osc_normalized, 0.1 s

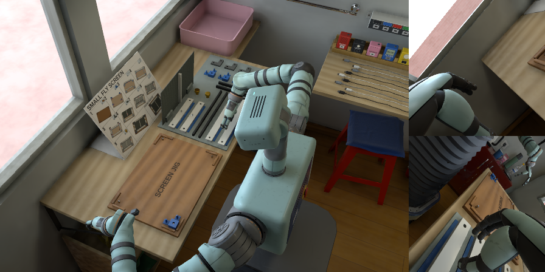R 337 -458 80, 11 -1 -99, 9 100 0, 42, tips 12 12 104, 18 67 106, 3 67 105. L 516 252 130, 10 -1 -99, -99 0 -10, 81, tips 13 10 103, 18 -89 104, 3 -90 105. Base. Camera -85 700 1384, 28 -60 -75, -91 -42 0

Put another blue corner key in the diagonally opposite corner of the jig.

[0.005, -0.145, 0.003, 0.000, 0.000, 0.000, -0.06, 0.000, 0.000, 0.000, 0.000, 0.000, 0.000, 0.000, 0.000, 0.000, 0.000, 0.000, 0.000, 0.000, 0.000, 0.000, -1.00, 0.000, 0.000, 0.000, 0.000, 0.000, 0.000, 0.000, 0.000, 0.000, 0.000, 0.000, 0.000]
